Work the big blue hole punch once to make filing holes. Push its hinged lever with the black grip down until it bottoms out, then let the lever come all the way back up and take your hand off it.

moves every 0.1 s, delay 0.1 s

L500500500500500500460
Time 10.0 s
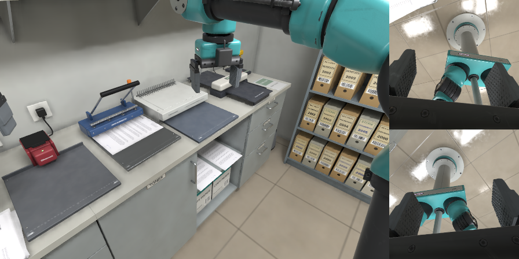C535 R513555376499600500595500530094 L402557327500600501596500529094

L501501503501500500460
L503503508501499501460
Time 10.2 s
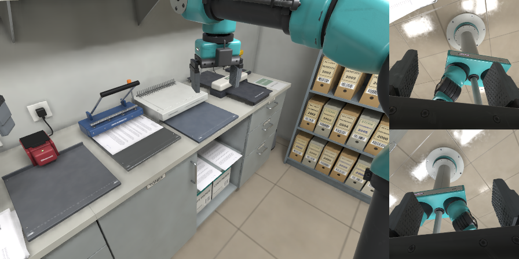C535 R513555376499600500595500530094 L402557327500600501596499529084

L506506518503498502460
L508508528505497503460
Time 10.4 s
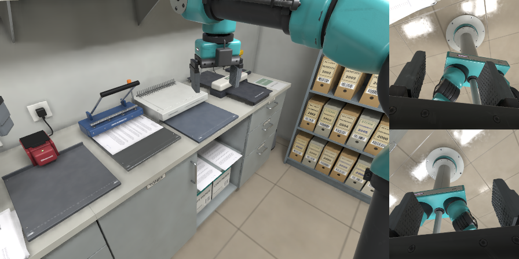C535 R513555376499600500595500530094 L403558330499600502595500530066

L512511538506495504460
L515514545508494505460
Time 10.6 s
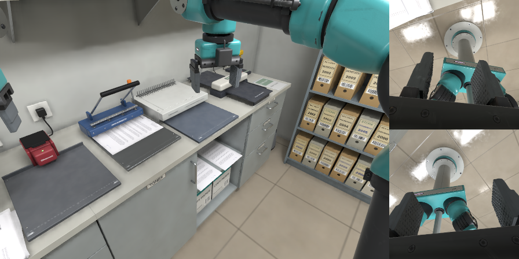C535 R513555376499600500595500530094 L405559337497600506594501533048

L515516549509494505460
L515516550509494505465
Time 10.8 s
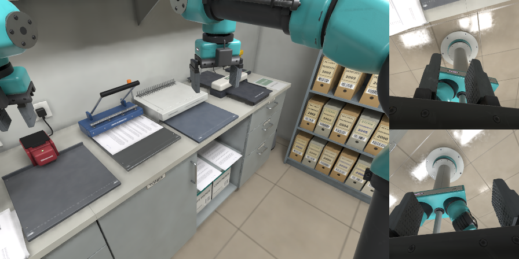C535 R513555376499600500595500530094 L408563347492599512593503537030

L516515550509494505500
L516514549509495505500
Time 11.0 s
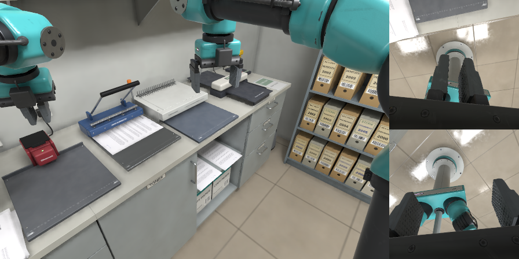C535 R513555376499600500595500530094 L412566358488598517591503542012

L515515550509495505500
L515515550510494506500
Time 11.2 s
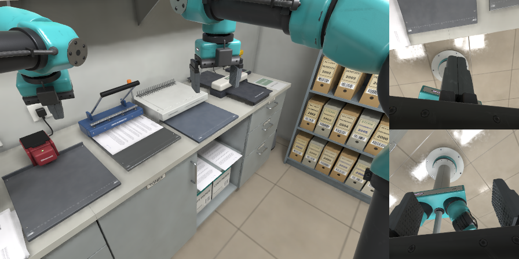C535 R513555376499600500595500530094 L415569369484596523589504546000

L516516550510494506500
L516515550509494505500
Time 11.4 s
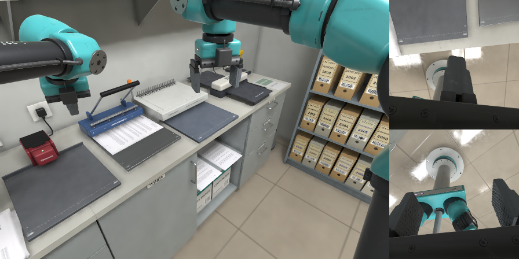C535 R513555376499600500595500530094 L419573380478593529586504550000

L515515549509494505500
L515515549509494505500
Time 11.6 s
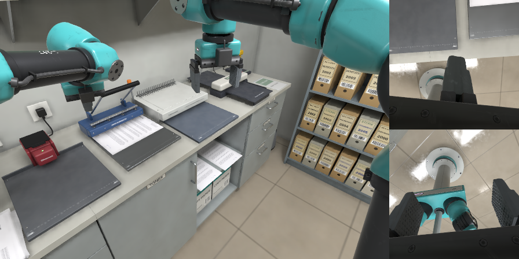C535 R513555376499600500595500530094 L422576391474591533584504554000

L515515549509494505500
L516514550509494506500
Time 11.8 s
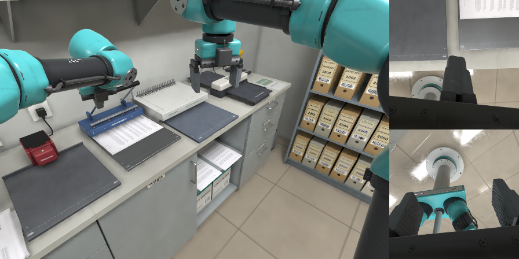C535 R513555376499600500595500530094 L426579401469587538581503558000

L516514550509495506500
L515515550510495505500
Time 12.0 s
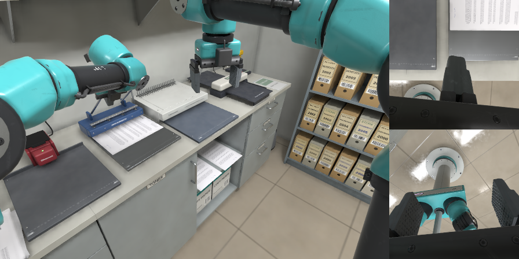C535 R513555376499600500595500530094 L429582412463583542578503562000

L515514549510494505500
L515514548509494506500
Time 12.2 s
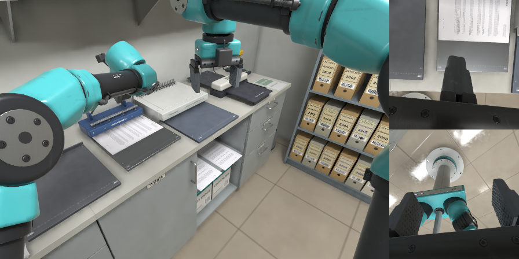C535 R513555376499600500595500530094 L433585423459579546575501566000

L514513545508495505500
L512511540508495504500
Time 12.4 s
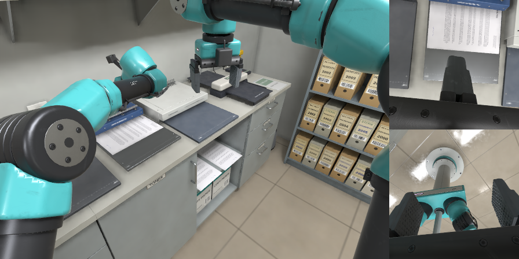C535 R513555376499600500595500530094 L436589433454574548572500569000

L509508530506496504500
L506506520504498503500
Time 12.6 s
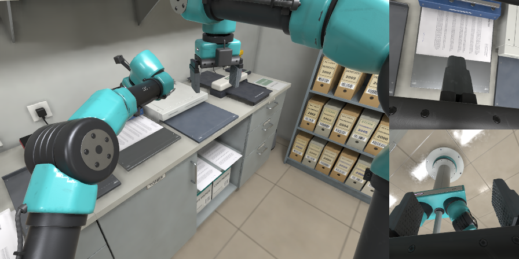C535 R513555376499600500595500530094 L439591441450571550570498572000

L503502510
L501501504
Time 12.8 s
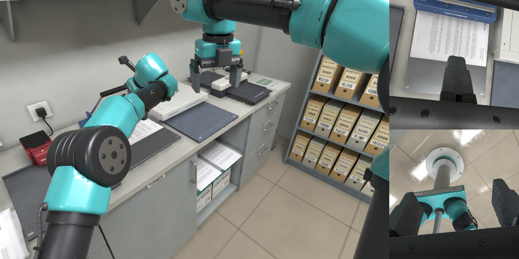C535 R513555376499600500595500530094 L440592445448569551569498572000

hold
hold
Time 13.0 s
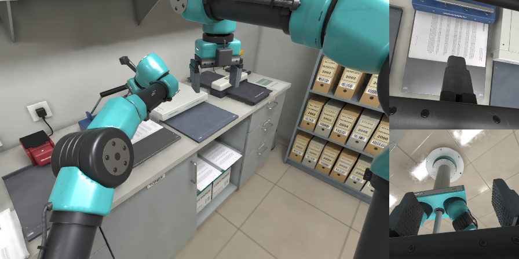C535 R513555376499600500595500530094 L440592445448568551569498572000

hold
L498499502502500501500
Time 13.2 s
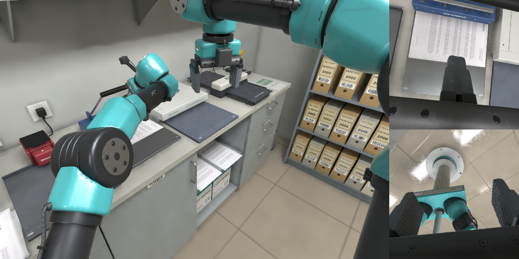C535 R513555376499600500595500530094 L440592445448568552569498572000

L496497505503501503500
L492494509505502506500
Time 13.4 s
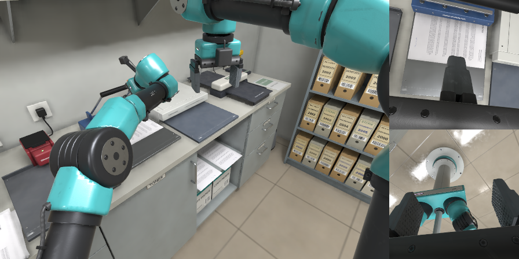C535 R513555376499600500595500530094 L439591446448567553569497572000

L489493513508502508500
L485491517511502510500
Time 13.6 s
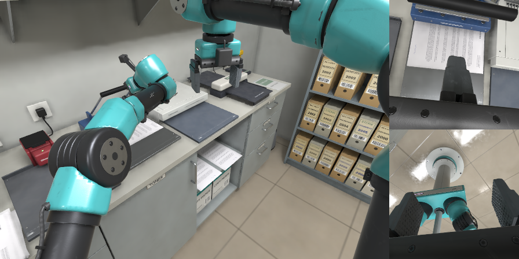C535 R513555376499600500595500530094 L438590448445562557571498571000

L482490521513503511500
L481490522513504512500
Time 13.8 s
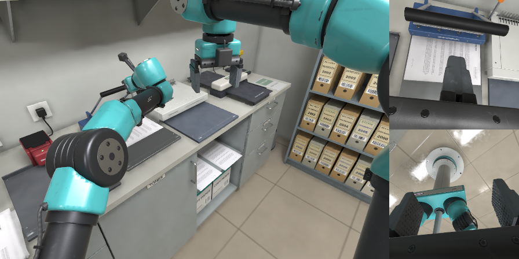C535 R513555376499600500595500530094 L434588452442552562572497570000

L481491523513505513500
L481492523513504513500
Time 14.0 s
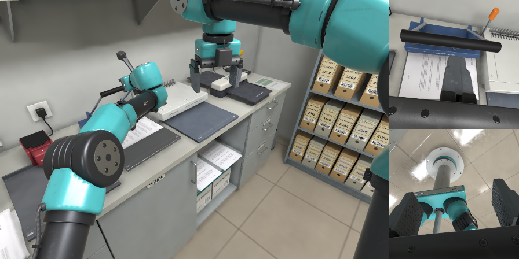C535 R513555376499600500595500530094 L430586457439540569574497567000

L480493523513504512500
L480495524513504512500
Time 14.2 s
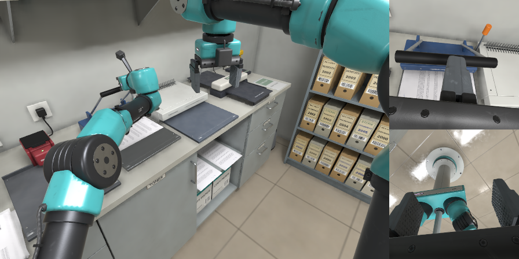C535 R513555376499600500595500530094 L426584462438528574576498565000

L479498524513504512500
L483503521511504510500
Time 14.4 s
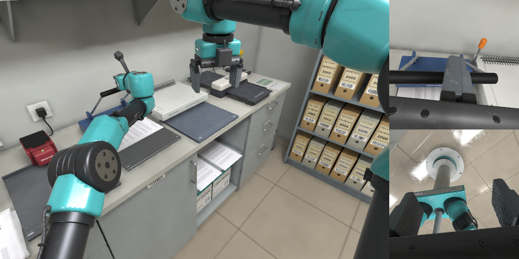C535 R513555376499600500595500530094 L421583467439515577578498562000

L487507516509503508500
L493512509505501505500
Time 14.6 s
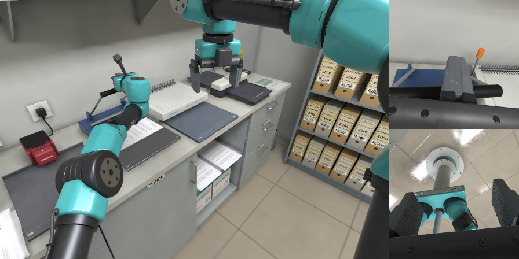C535 R513555376499600500595500530094 L418584471440505580580499560000

L498517503
L504520497498501498500
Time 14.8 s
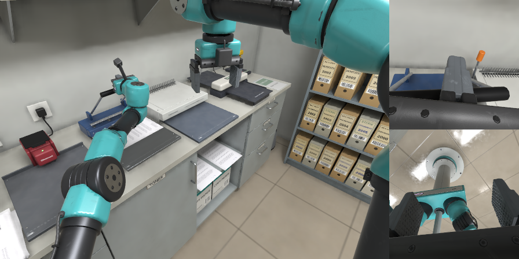C535 R513555376499600500595500530094 L417587473440501580580500560000

L508525492495501495500
L510530490494500493500
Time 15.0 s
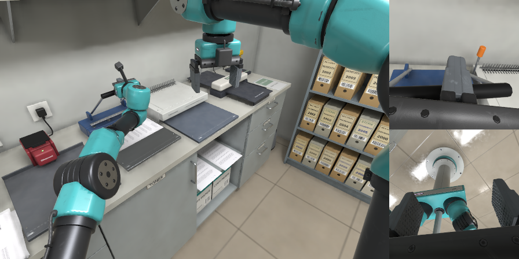C535 R513555376499600500595500530094 L418591472441504580581499559000

L510534491493500492500
L508537492492500491500
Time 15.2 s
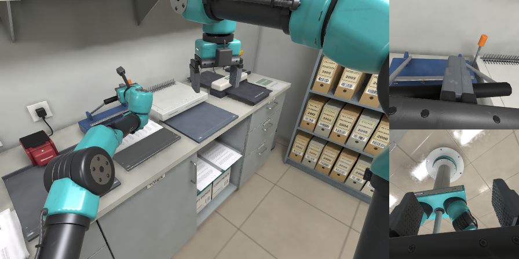C535 R513555376499600500595501530094 L421597469441511580580498559000

L506537493492500492500
L506535494493500493500
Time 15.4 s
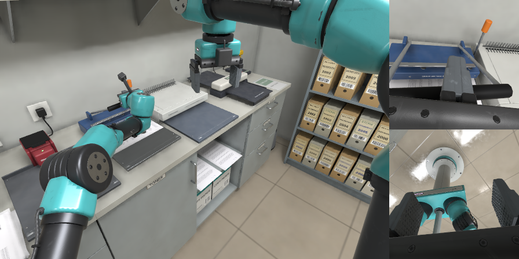C535 R513555376499600500595501530094 L423605467442520579580496560000

L505530496494500493500
L504527497494500494500
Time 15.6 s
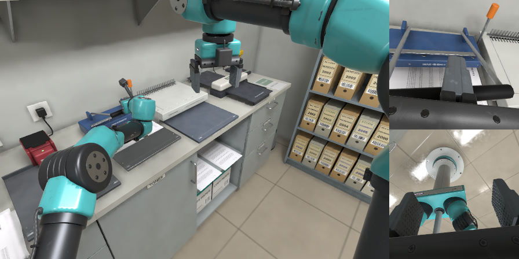C535 R513555376499600500595501530094 L424611466443526578580495560000

L505534496493500494500
L504537497493500494500
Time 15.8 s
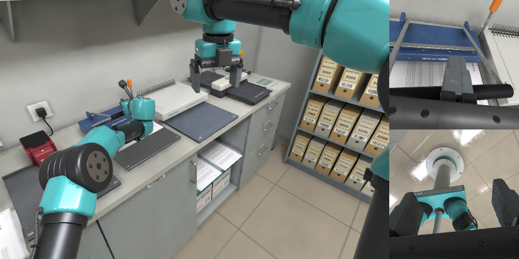C535 R513555376499600500595500530094 L424613466444530577580494560000

L503538498494500495500
L502536499495500496500
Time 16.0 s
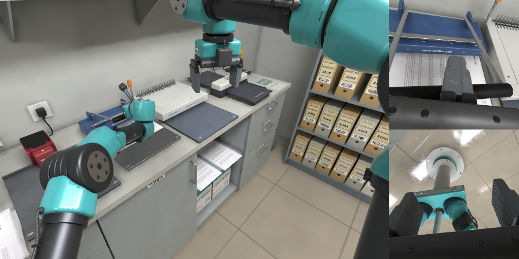C535 R513555376499600500595500530094 L425618465446535576580493560000

L501534500495500497500
L500531501
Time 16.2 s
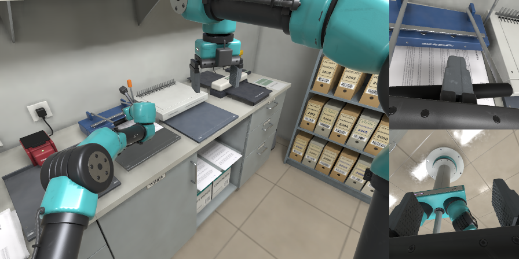C535 R513555376499600500595500530094 L426622465447539575579492560000

L499514501
hold
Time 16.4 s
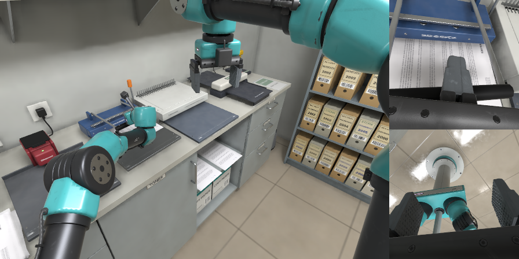C535 R513555376499600500595500530094 L426627465447540575579493560000

hold
L499503501
L499496501500500500500
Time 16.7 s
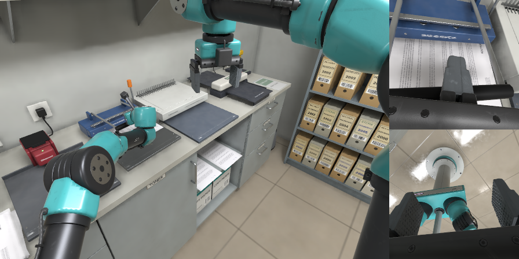C535 R513555376499600500595500530094 L426627465447540575579493560000

L498482502503500503500
L497469503506500507500
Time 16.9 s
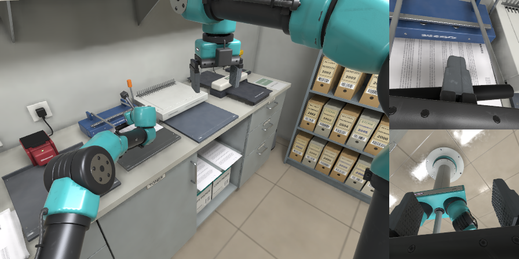C535 R513555376499600500595500530094 L426627465447541574579493560000

L496463504508500508500
L495461504508500509500
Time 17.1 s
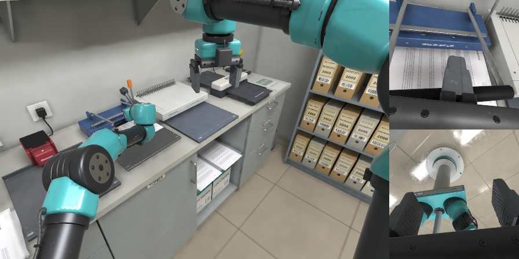C535 R513555376499600500595500530094 L425620465445535576580494560000

L494460506508500509500
L492460508508500509500
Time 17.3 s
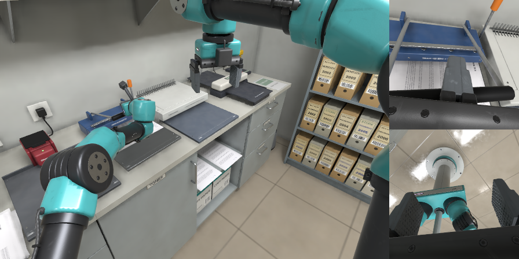C535 R513555376499600500595500530094 L424612466443527578580495560000

L490462510509500509500
L489464511509500509500
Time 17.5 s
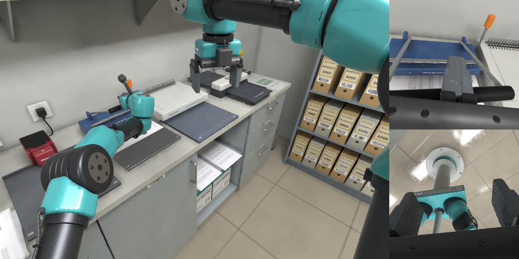C535 R513555376499600500595500530094 L422603468442518579580497560000

L489469511507500508500
L491473509506500507540
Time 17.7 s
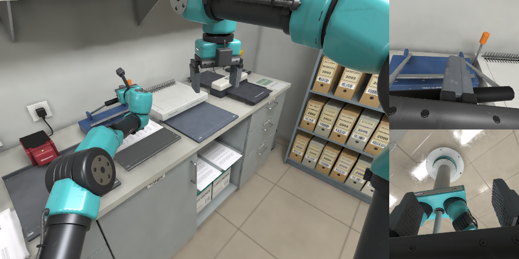C535 R513555376499600500595500530094 L419595471441509580580498560000

L496476505504500504540
L501478499500500500540
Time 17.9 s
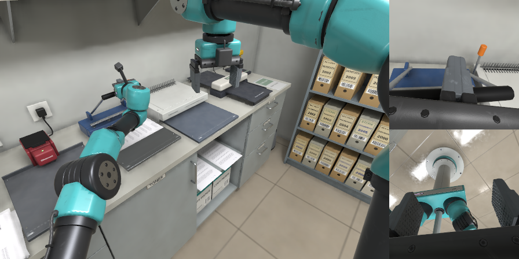C535 R513555376499600500595500530094 L417590473440503580580500560000

L509482492496500496540
L515486486493499493540
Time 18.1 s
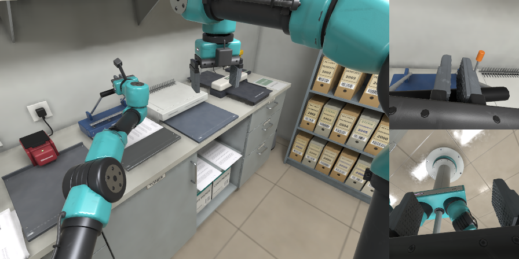C535 R513555376499600500595500530094 L417585473441502580580500560016

L520492481490498490540
L523498478488498488540
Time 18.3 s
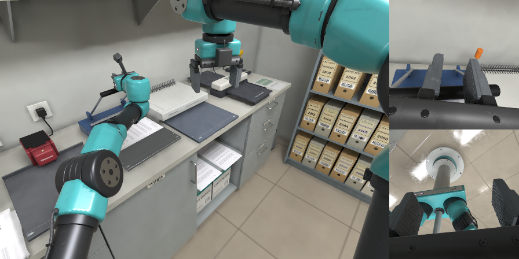C535 R513555376499600500595500530094 L420582470440509580580499560034

L524501477487498488540
L523505477486497487540
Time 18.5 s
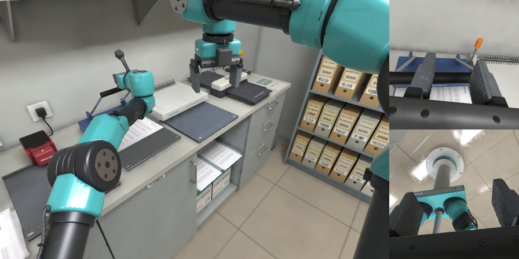C535 R513555376499600500595501530094 L425581465441521578579497561052

L522507478487497487533
L522507480488498488500
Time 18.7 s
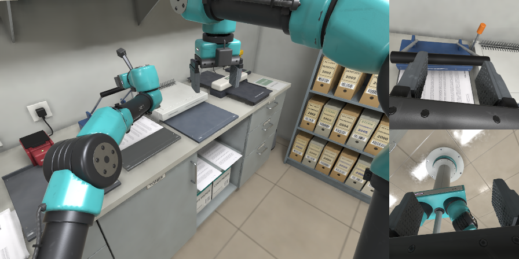C535 R513555376499600500595501530094 L430583460442535574577496563070

L519507482488498489500
L515506485490498491500
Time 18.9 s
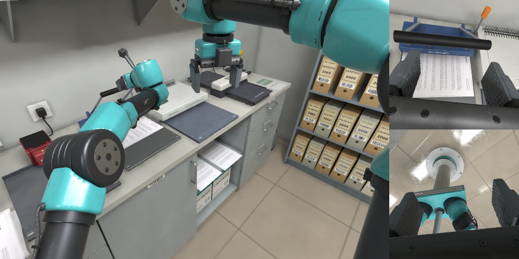C535 R513555376499600500595500530094 L435584455445546569576495564088

L510504490493499493500
L506502494496499496500
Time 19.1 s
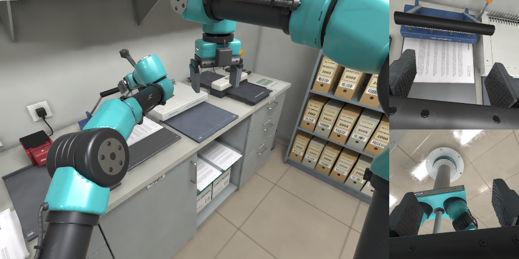C535 R513555376499600500595500530094 L439586452447555565575495566094

L503502497
hold
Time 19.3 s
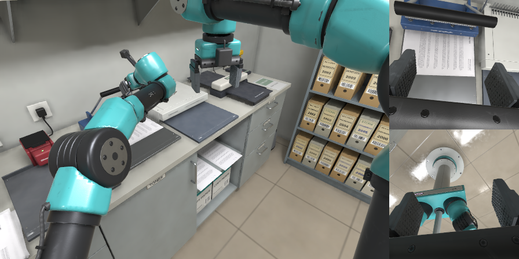C535 R513555376499600500595500530094 L440586451449559562575494566094

hold
hold
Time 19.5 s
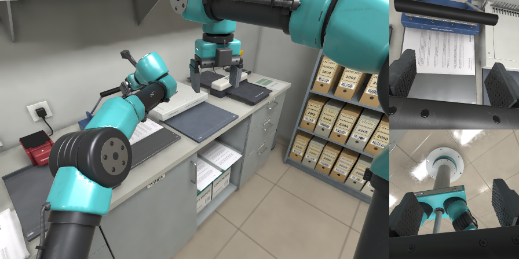C535 R513555376499600500595500530094 L440586450449560562574494567094

hold
hold
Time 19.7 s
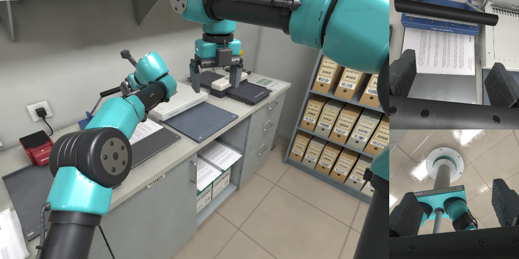C535 R513555376499600500595500530094 L440586450449559562574494567094

hold
hold
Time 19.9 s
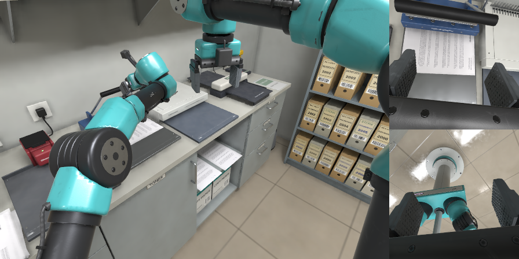C535 R513555376499600500595500530094 L440586450449559562574494567094

hold
hold
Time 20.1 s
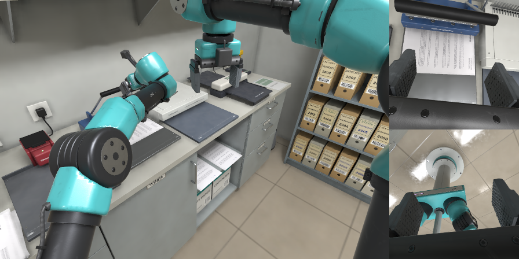C535 R513555376499600500595500530094 L440586450449559562574494567094

done
